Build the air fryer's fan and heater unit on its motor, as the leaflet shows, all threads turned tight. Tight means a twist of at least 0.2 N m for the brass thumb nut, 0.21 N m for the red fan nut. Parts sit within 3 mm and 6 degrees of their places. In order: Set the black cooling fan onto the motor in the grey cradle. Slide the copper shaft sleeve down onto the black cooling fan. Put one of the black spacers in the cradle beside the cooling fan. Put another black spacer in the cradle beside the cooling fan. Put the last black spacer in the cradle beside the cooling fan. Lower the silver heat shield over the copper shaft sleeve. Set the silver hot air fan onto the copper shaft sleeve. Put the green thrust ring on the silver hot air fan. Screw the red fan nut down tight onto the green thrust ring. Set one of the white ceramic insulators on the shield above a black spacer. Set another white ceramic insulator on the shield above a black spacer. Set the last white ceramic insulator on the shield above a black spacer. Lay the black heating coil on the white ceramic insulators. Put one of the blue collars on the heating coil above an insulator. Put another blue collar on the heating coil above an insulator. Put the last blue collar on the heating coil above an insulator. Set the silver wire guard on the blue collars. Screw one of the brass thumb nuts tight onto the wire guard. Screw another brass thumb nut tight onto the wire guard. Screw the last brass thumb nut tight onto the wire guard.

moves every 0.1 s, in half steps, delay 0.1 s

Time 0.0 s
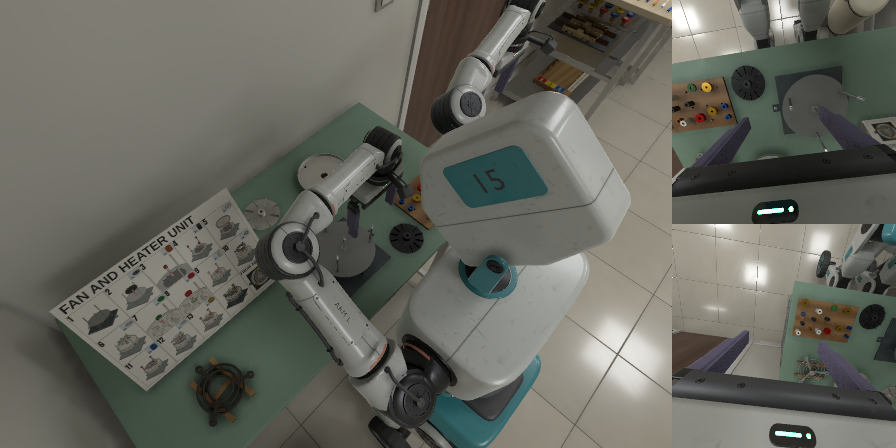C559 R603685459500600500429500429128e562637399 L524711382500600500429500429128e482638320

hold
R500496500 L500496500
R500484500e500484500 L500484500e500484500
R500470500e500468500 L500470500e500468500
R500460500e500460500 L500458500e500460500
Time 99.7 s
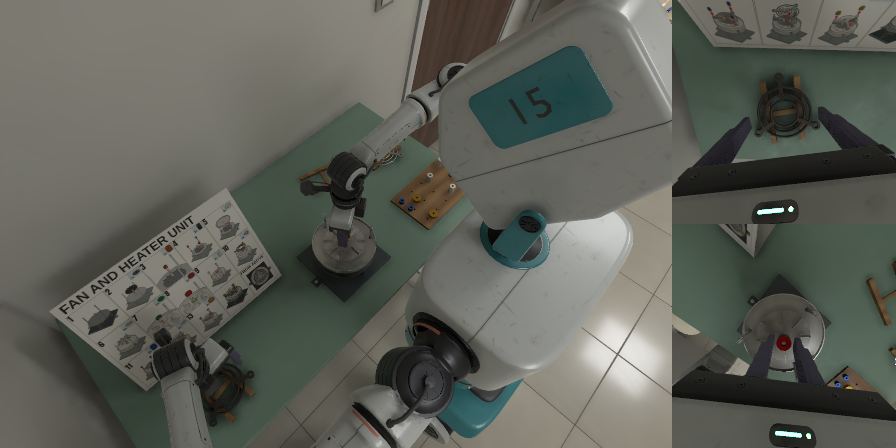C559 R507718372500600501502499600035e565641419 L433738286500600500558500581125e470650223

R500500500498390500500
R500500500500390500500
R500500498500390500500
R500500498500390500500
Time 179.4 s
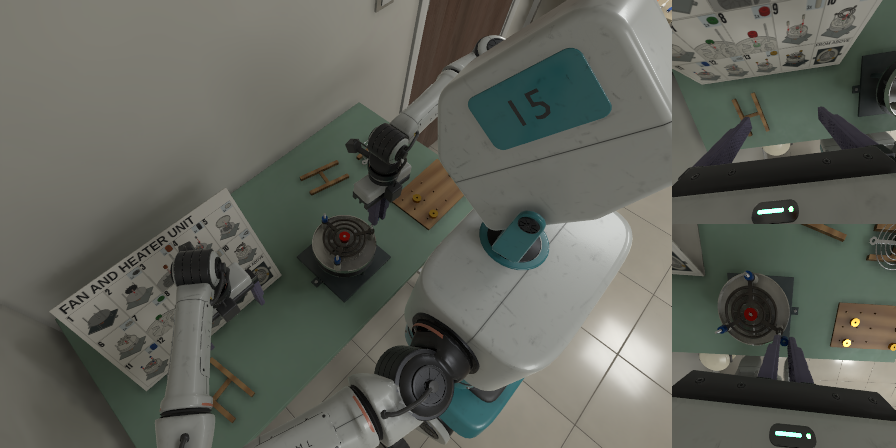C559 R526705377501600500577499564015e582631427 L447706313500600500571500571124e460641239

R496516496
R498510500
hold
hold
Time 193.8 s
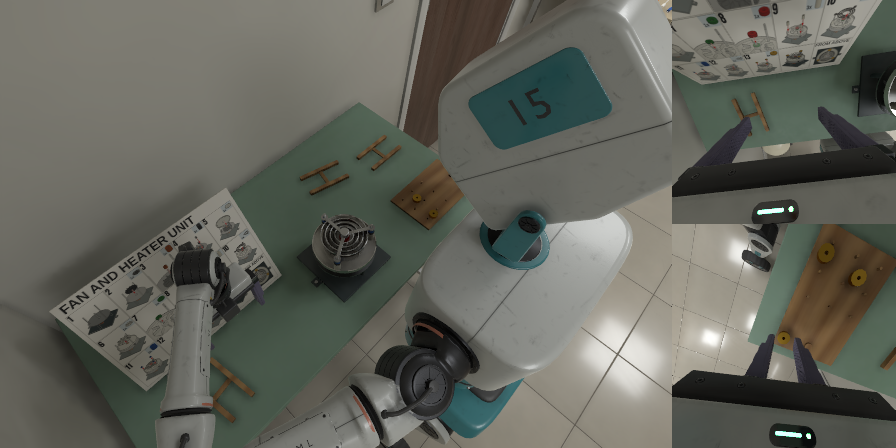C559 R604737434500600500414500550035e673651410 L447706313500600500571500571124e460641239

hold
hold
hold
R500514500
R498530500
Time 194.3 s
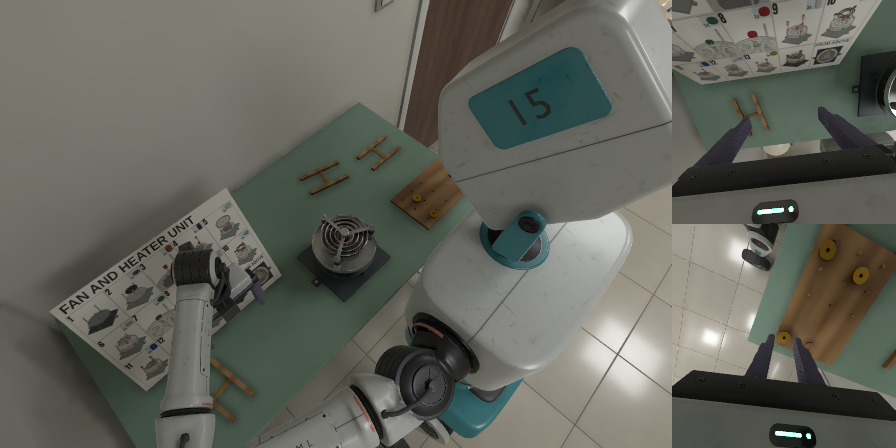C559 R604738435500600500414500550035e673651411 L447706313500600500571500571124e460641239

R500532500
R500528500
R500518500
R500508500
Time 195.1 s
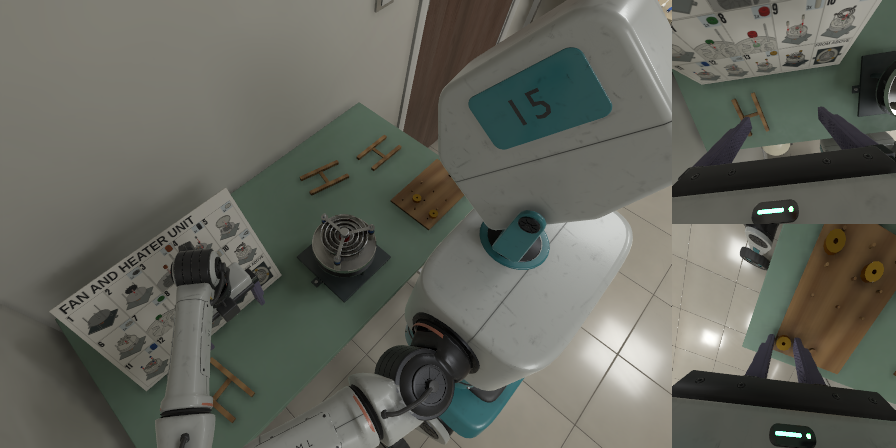C559 R604745435500600500414500550035e671651413 L447706313500600500571500571124e460641239

hold
R500500500
hold
hold
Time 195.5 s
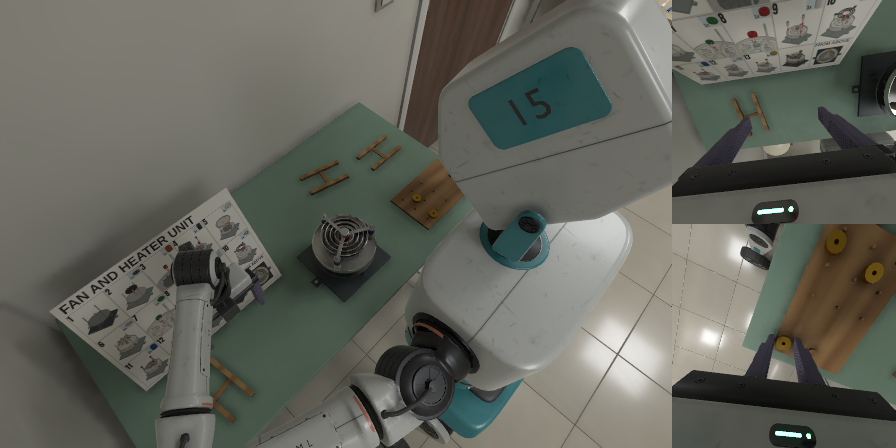C559 R604745435500600500413500550026e671651413 L447706313500600500571500571124e460641239

hold
hold
hold
R498486498
R489472495500498500500
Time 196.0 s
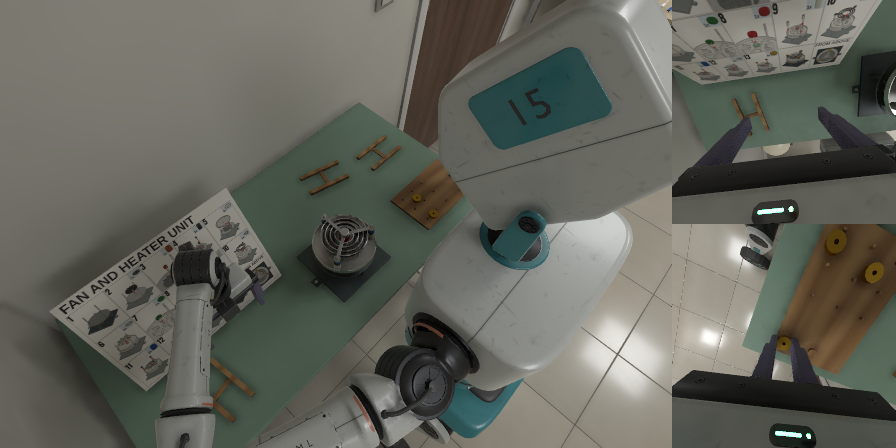C559 R604745434500600500413500550024e671651413 L447706313500600500571500571124e460641239

R468464485500486500500
R443460474500468500500
R418460467500454500500
R401462458500444500500e424492562 Le500500502
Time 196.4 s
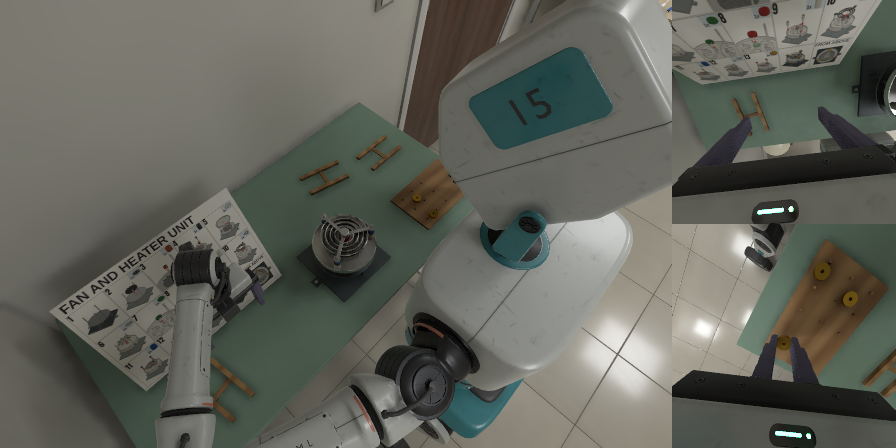C559 R592735429500600501404500529024e664651419 L447706313500600500571500571124e460641239

R394460453498440500500e407486566
R392458453498440500500e394478560
R390460451500442502500
R390460451500442502500
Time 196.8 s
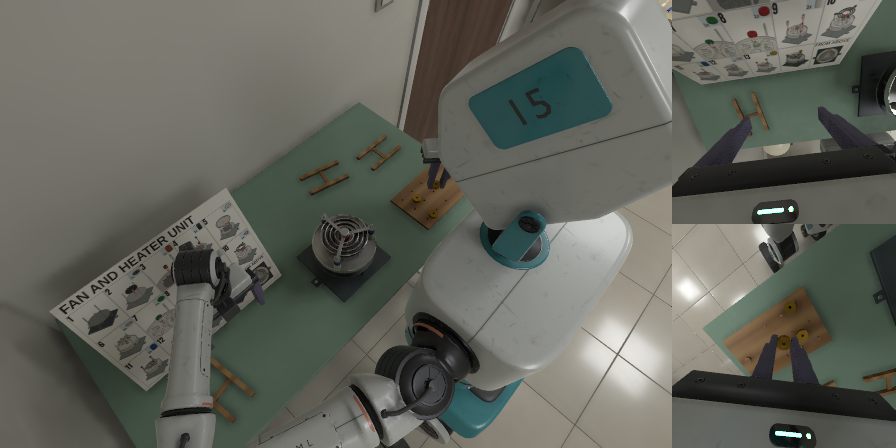C559 R571728420500600500401501489024e647648430 L447706313500600500571500571124e460641239

R392460451498440500500
R390460451498440500500
R390460451500440502500e376472505
R392460451500440502500e383472494
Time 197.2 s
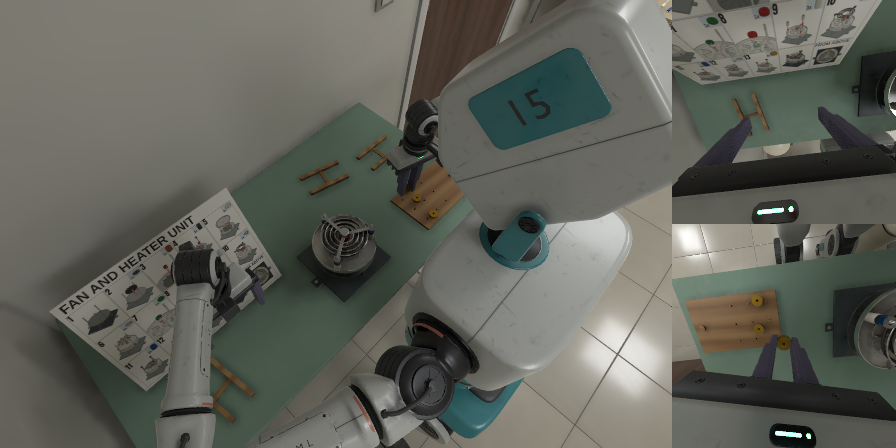C559 R547719409501600500416501446024e619643437 L447706313500600500571500571124e460641239

R399464455500438502500e392480485
R405466458500436502500e401486478
R411470461500452502500e411488473
R413476461498470502500e416490469
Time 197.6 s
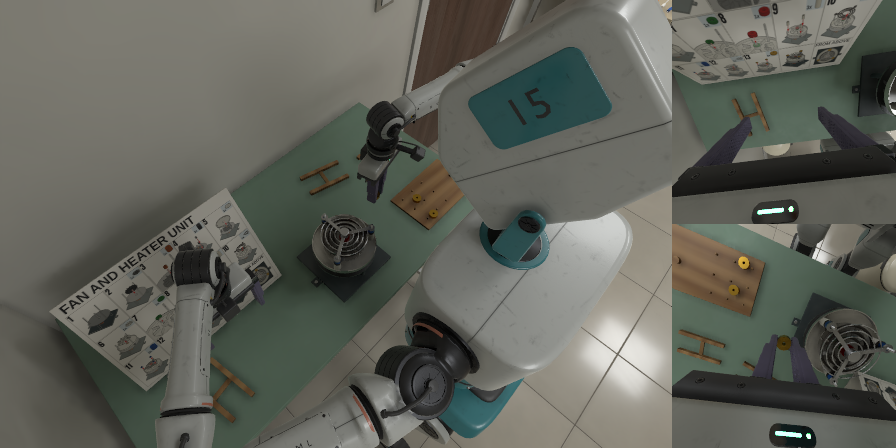C559 R525711399501600500450500413024e594638433 L447706313500600500571500571124e460641239

R403480458500460502500
R395480455500442502500
R405486458500444502500
R424492466500456502500
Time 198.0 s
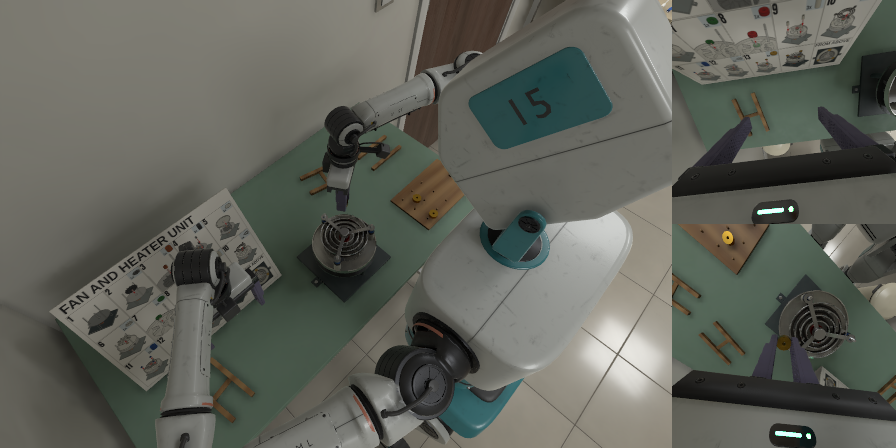C559 R503706389501600500483500401024e572637424 L447706313500600500571500571124e460641239

R452506481500474502500
R477516492500490502500
R494516499
R500510502
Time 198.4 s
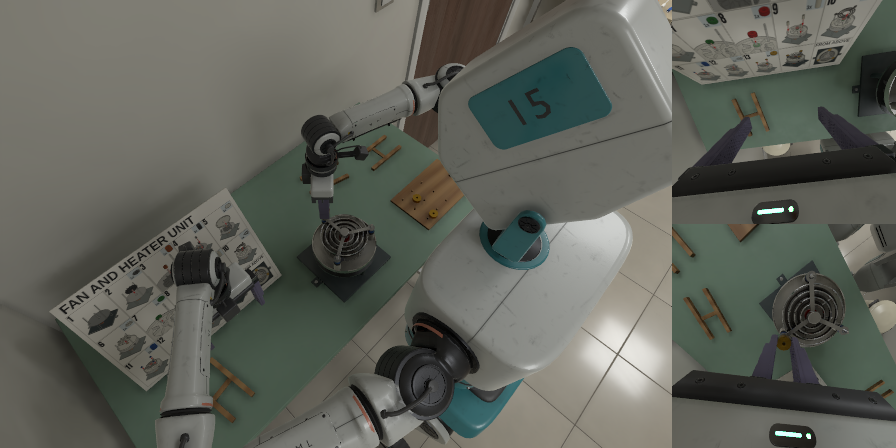C559 R494708385500600500500500400024e562638416 L447706313500600500571500571124e460641239

R500504502
hold
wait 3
R500502500
R500506500
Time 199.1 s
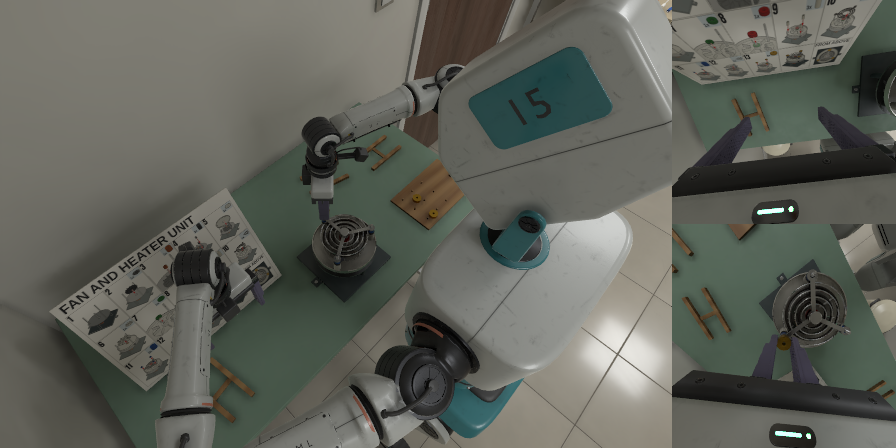C559 R494708385500600500500500400024e562639416 L447706313500600500571500571124e460641239

R502510500
R502510500
R500510500
R500510500
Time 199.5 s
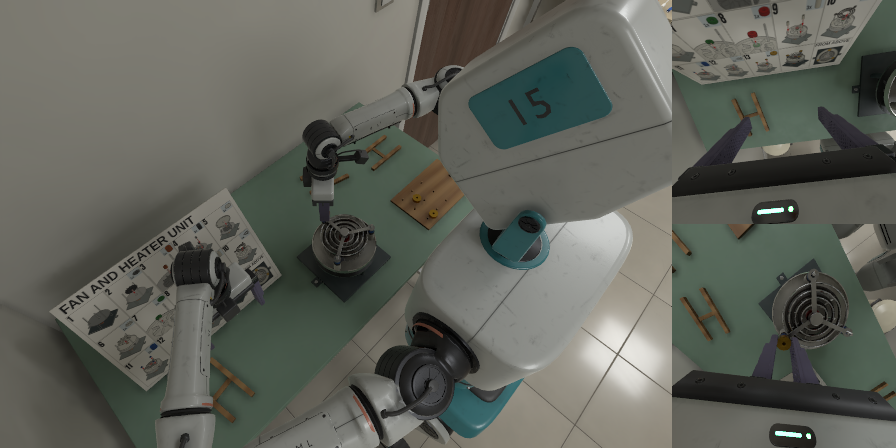C559 R494711385500600500500500400024e562640417 L447706313500600500571500571124e460641239

R500510500
R500508500
hold
hold
R500504500500546500500
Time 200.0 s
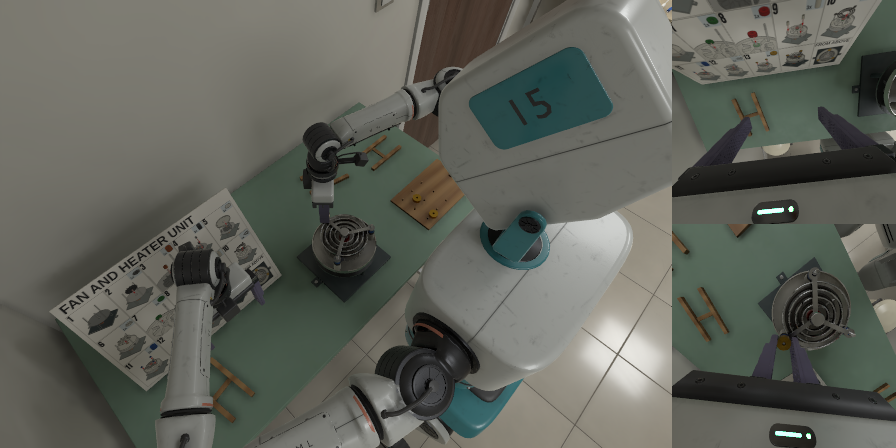C559 R494712385500600500500500400024e562641417 L447706313500600500571500571124e460641239

R500504500500594500500
R500504500500610498500
R500504500500612498500e502488498
R500504500500612500500
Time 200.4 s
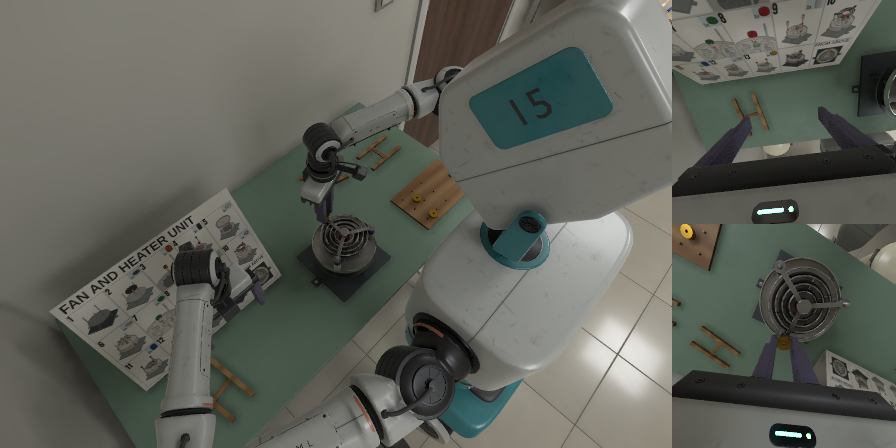C559 R494712385500600500447500415024e562640416 L447706313500600500571500571124e460641239

R500504500500612500500
R500504500500612500500
R500504500500612500500
R500504500500612500500
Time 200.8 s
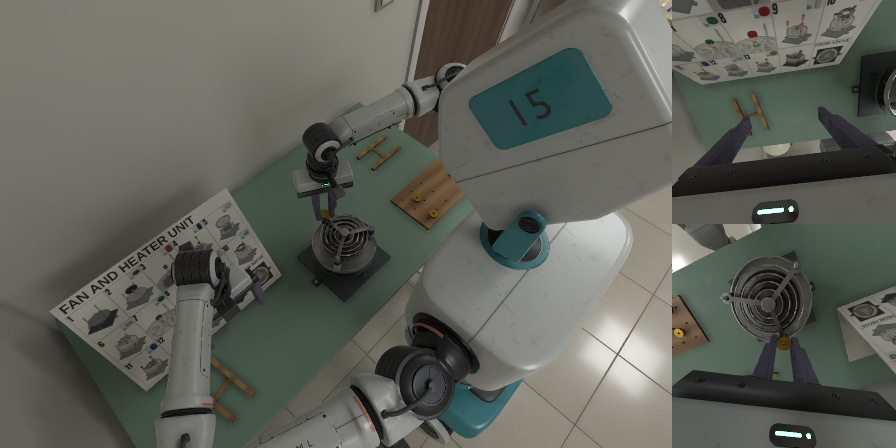C559 R494712385500600500401500485024e562638416 L447706313500600500571500571124e460641239

R500504500500612500500e500484496
R500504500500612500500
R500504500500612500500
R500504500500612500500
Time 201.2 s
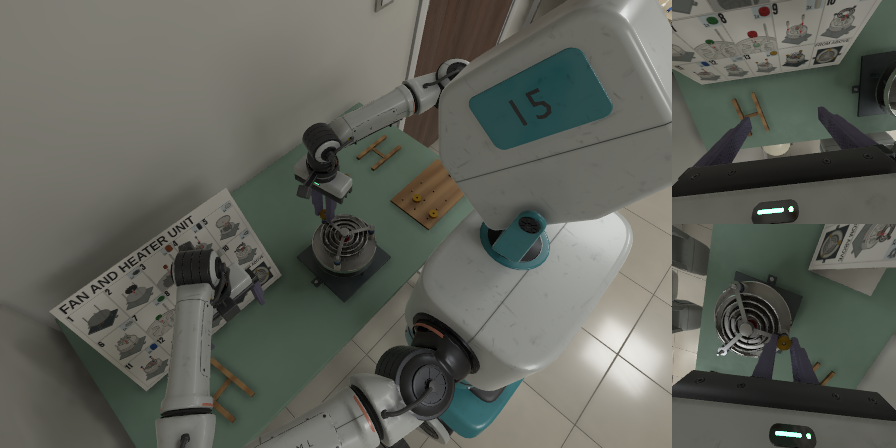C559 R494712385500600500424500564024e562635415 L447706313500600500571500571124e460641239

R500504500500612500500
R500504500500612500500
R500504500500612500500
R500504500500612500500
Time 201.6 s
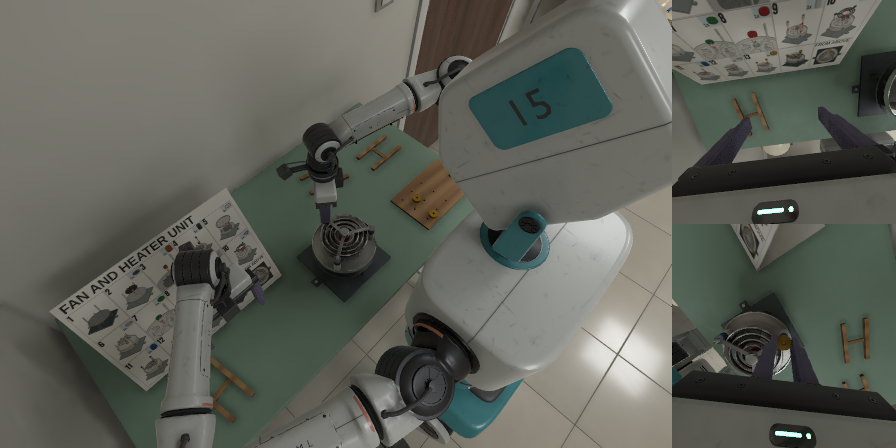C559 R494712385500600500509500600024e562632414 L447706313500600500571500571124e460641239

R500504500500612500500e499480492
R500504500500612500500
R500504500500612500500
R500504500500612500500
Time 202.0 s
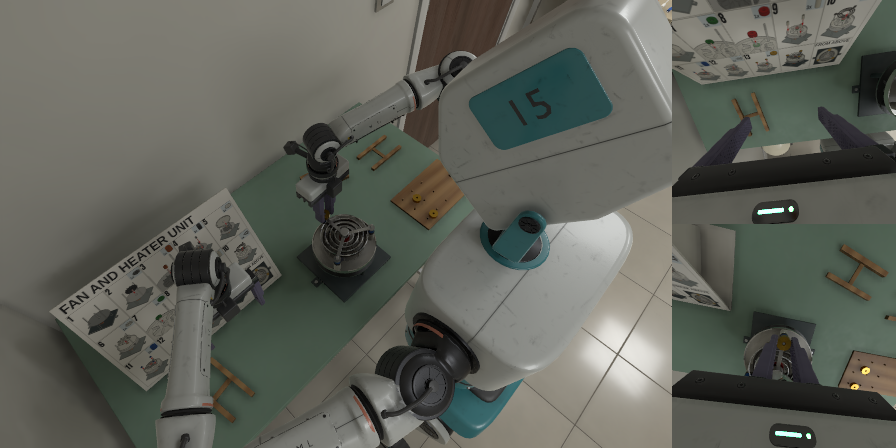C559 R494712385500600500581500558024e562628413 L447706313500600500571500571124e460641239

R500504500500612500500
R500504500500612500500
R500504500500612500500
R500502500500612500500
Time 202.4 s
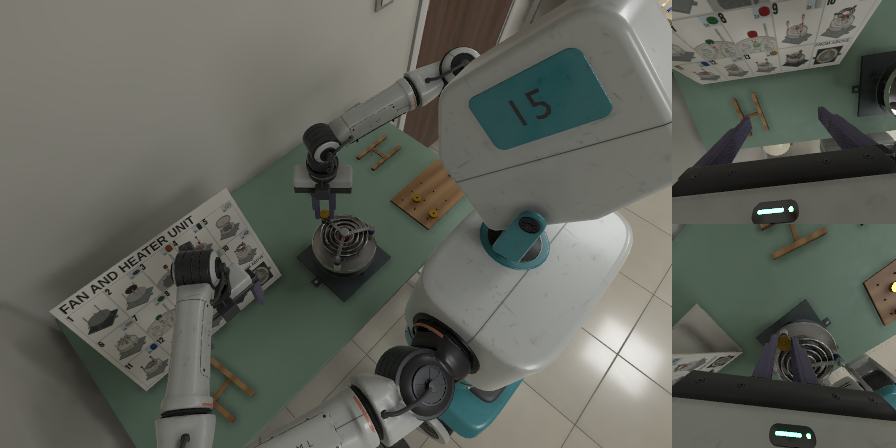C559 R494712385500600500597500477024e561624411 L447706313500600500571500571124e460641239

R500500500500604500510
R500500500500564500500
R500500500500522500500
hold
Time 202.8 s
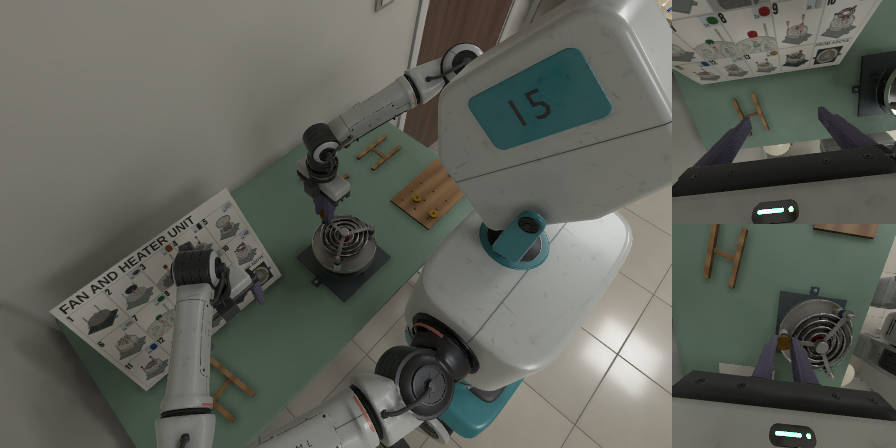C559 R494712385500600500568500426024e561622409 L447706313500600500571500571124e460641239

hold
hold
R500500500500492500500
R500500500500452500500e500502502
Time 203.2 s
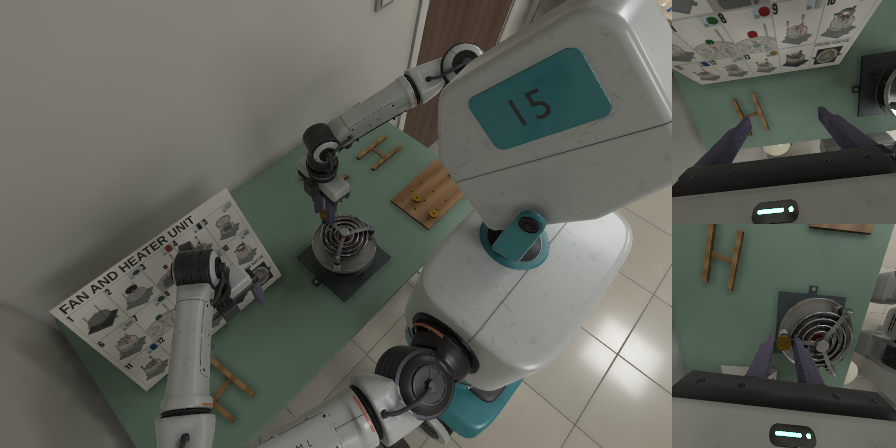C559 R494712385500600500566500425034e561622409 L447706313500600500571500571124e460641239

R500500500500412500500
R500500500500394500500
R500500500500390500500
R500500500500390500500
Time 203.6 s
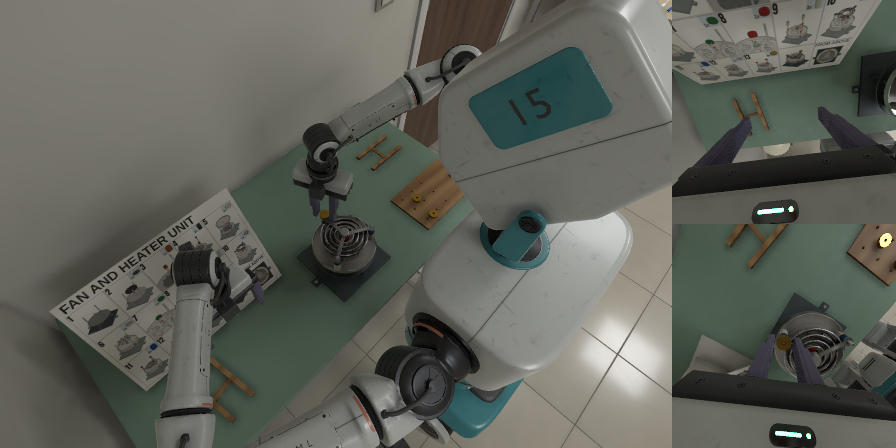C559 R494712385500600500596500473034e561624411 L447706313500600500571500571124e460641239

R500500500500390500500
R500500500500390500500
R500500500500392500500
R500500500500392500500
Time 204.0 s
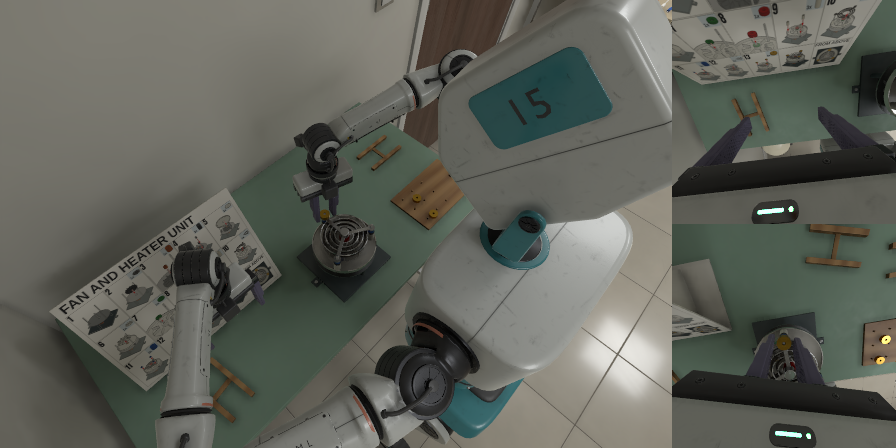C559 R494712385500600500578500563034e562630413 L447706313500600500571500571124e460641239

R500500502500390500500
R500500500500390500500
R500502500500390500500
R500500500500390500500e500506502
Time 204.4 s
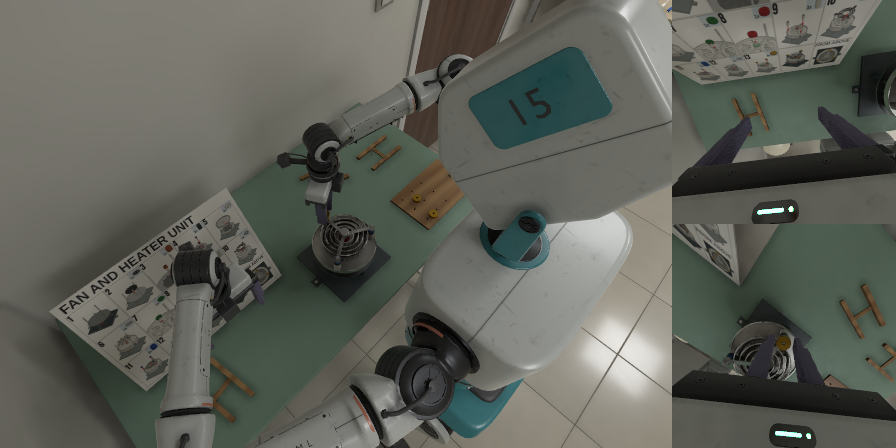C559 R494712385500600500516500599034e562632414 L447706313500600500571500571124e460641239

R500500500500390500500
R500500498500390500500
R500502500500390500500
R500500500500390500500
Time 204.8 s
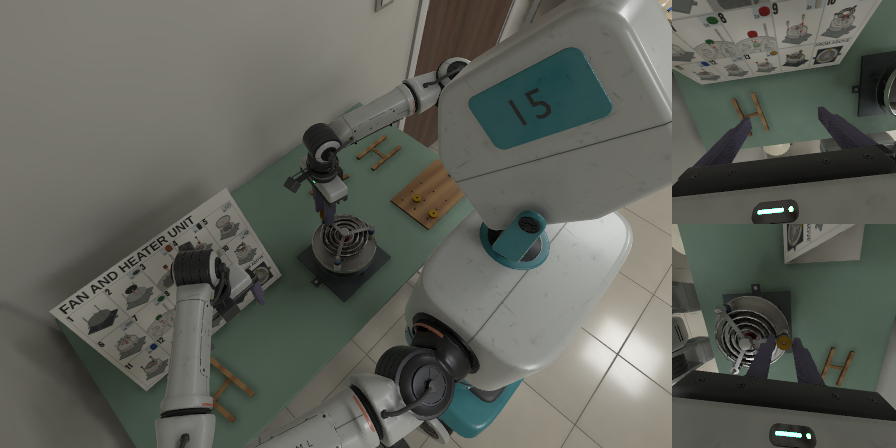C559 R494712385500600500436500577034e562635415 L447706313500600500571500571124e460641239

R500500500500392500500
R500500500500392500500
R500500500500390500500
R500500500500390500500
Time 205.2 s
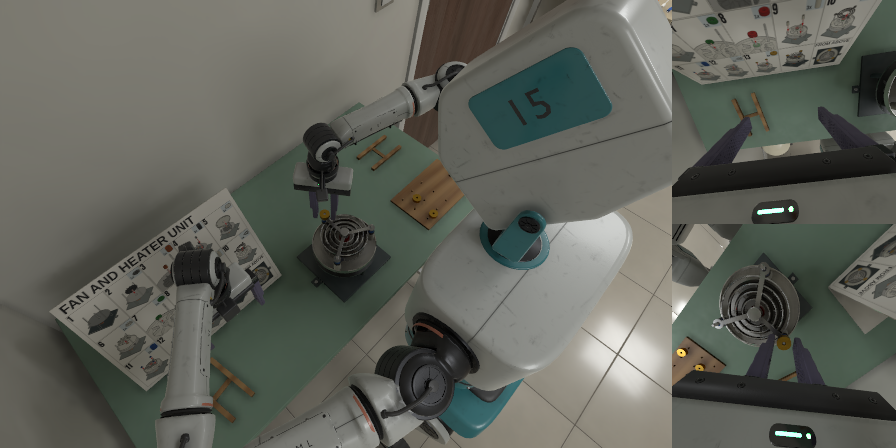C559 R494712385500600500400500504034e562638416 L447706313500600500571500571124e460641239

R500500500500390500500
R500500500500390500500
R500500500502390500500e498500498
R500500500502390500500
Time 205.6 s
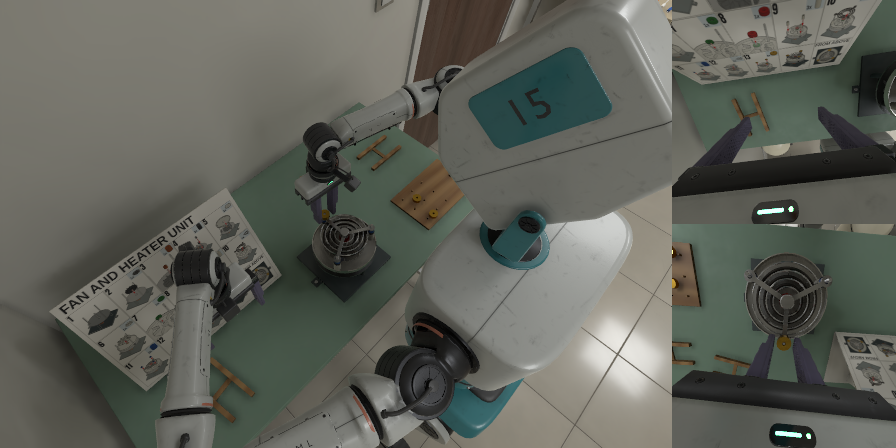C559 R494712385500600499431499427034e562640417 L447706313500600500571500571124e460641239

R500500500500398500466
R500500500500438500500
R500500500500480500500
R500500500
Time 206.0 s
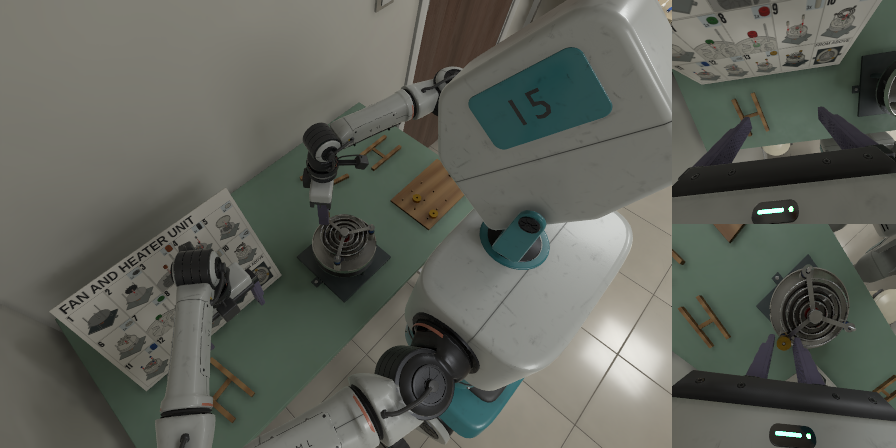C559 R494712385500600500493500400029e562641417 L447706313500600500571500571124e460641239

hold
hold
R500500500500546500500
R500500500500594500500
R500500500500608500500
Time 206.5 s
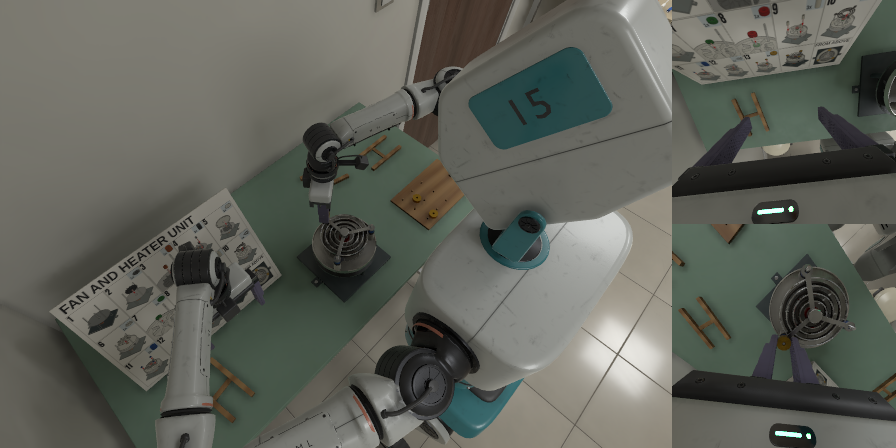C559 R494712385500600500480500402024e562641417 L447706313500600500571500571124e460641239

R500500500500610500500
R500500500500610500500e498488496
R500500500500610500500
R500500500500610500500
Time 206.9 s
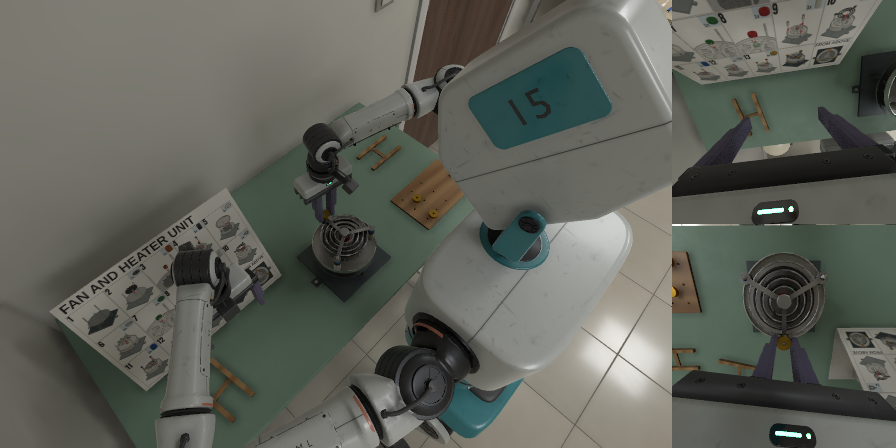C559 R494712385500600500414500450024e562639416 L447706313500600500571500571124e460641239

R500500500500610500500
R500500500500610500500
R500500500500610500500
R500500500500610500500e500484496
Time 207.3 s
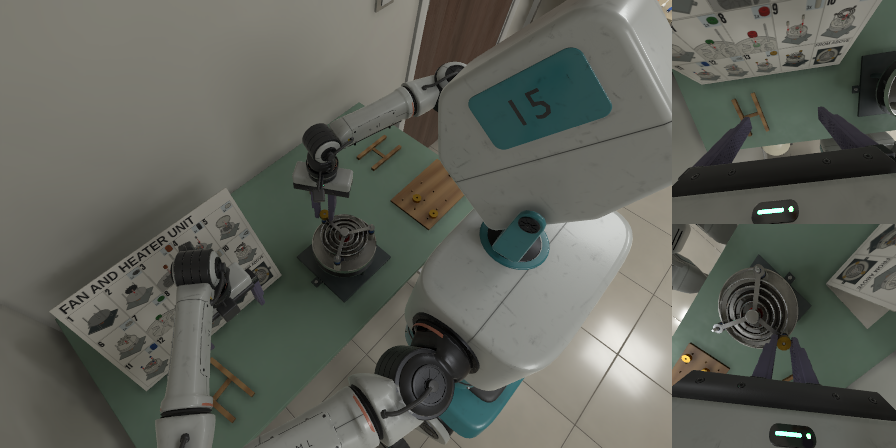C559 R494712385500600500405500531024e562637416 L447706313500600500571500571124e460641239

R500500500500610500500
R500500500500610500500
R500500500500610500500
R500500500500610500500
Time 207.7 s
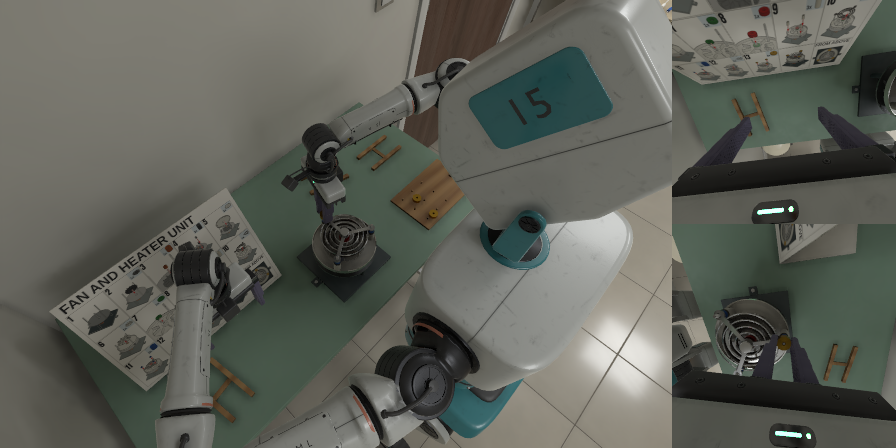C559 R494712385500600500471500596024e562634415 L447706313500600500571500571124e460641239

R500500500500610500500
R500500500500610500500e501480494
R500500500500610500500
R500500500500610500500
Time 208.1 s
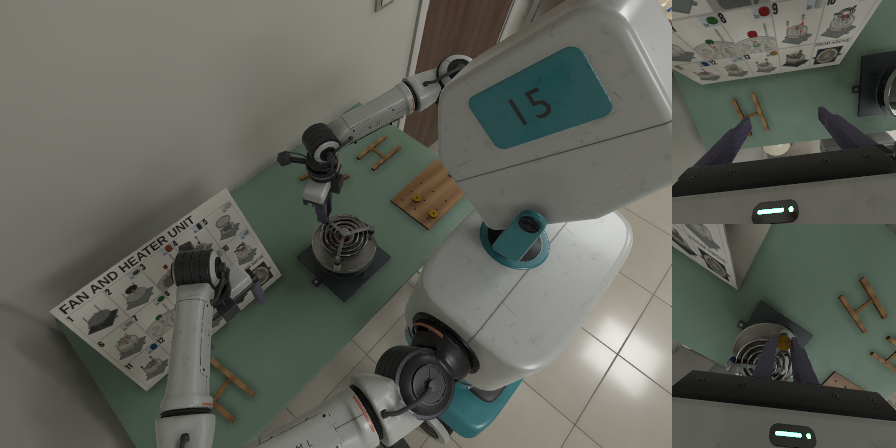C559 R494712385500600500552500585024e562630413 L447706313500600500571500571124e460641239

R500500500500610500500
R500500500500610500500
R500500500500608500500
R500500500500608500500
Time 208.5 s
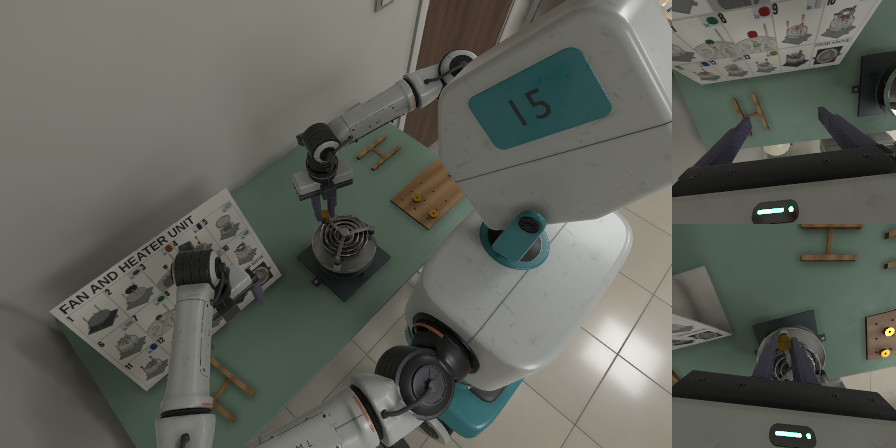C559 R494712385500600500596500527024e562628412 L447706313500600500571500571124e460641239

R500500500500610500500
R500500500500610500500
R500500500500602500510e496476484
R500500500500564500500
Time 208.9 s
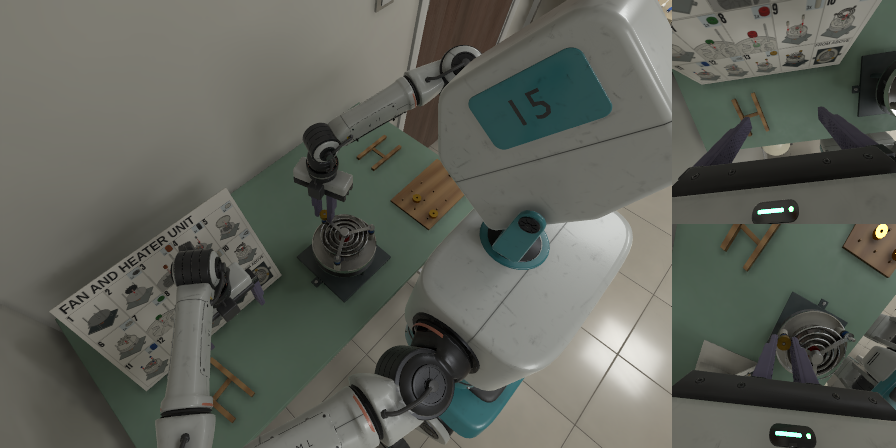C559 R494712385500600500585500447024e562624410 L447706313500600500571500571124e460641239

hold
hold
R500500500500500500500
hold
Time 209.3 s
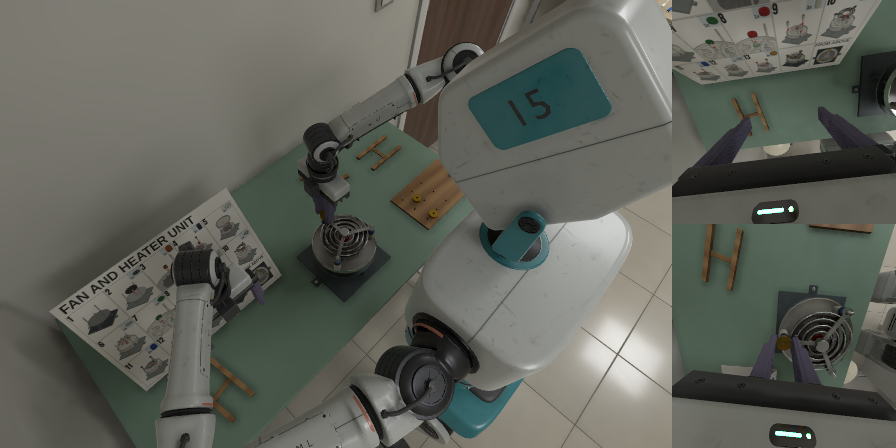C559 R494712385500600500566500425034e561622409 L447706313500600500571500571124e460641239

R500500500500492500500
R500500500500452500500
R500500500500412500500
R500500500500394500500
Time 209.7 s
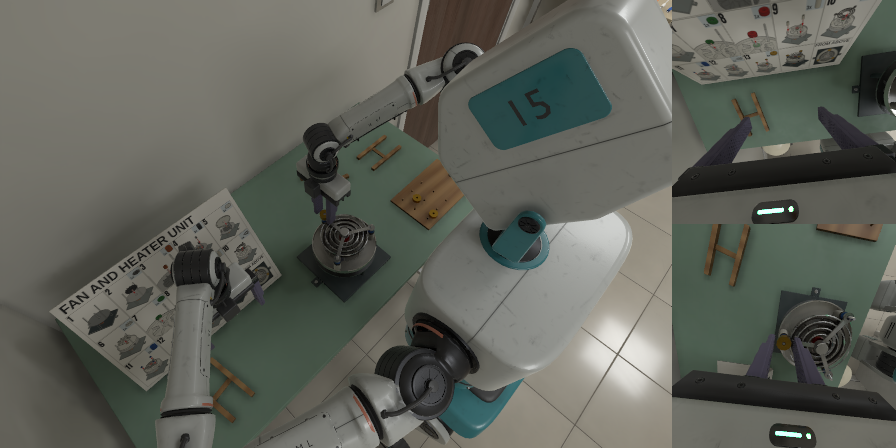C559 R494712385500600500583500444034e562624410 L447706313500600500571500571124e460641239

R500500500502390500500
R500500500500390500500
R500500500500390500500
R500502502500390500500
